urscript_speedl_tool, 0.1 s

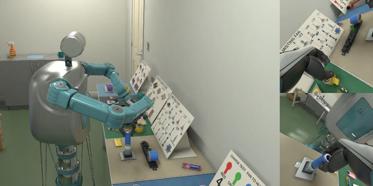R -56 764 1425, 0 100 0, -100 0 8, 29, tips 15 24 125, 24 68 126, 6 68 126. L -24 786 1695, 0 100 0, -97 0 25, 30, tips 15 -24 125, 23 -69 125, 7 -69 125. Base. Camera 920, 1 34 94, 100 -2 0

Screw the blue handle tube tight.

speedl(in_tool([-0.002, 0.002, 0.004, 0.00, 0.01, 1.22]), a=5) # right
rq_move(224) # right
set_thumb([0.013, 0.122, -0.043]) # right
set_index([-0.004, -0.057, -0.018]) # right
set_middle([0.000, -0.054, -0.023]) # right
speedl(in_tool([0.000, 0.000, 0.000, 0.00, 0.00, 0.00]), a=5) # left
rq_move(173) # left
set_thumb([0.000, 0.000, 0.000]) # left
set_index([0.000, 0.000, 0.000]) # left
set_middle([0.000, 0.000, 0.000]) # left
set_base([0.000, 0.000, 0.00])
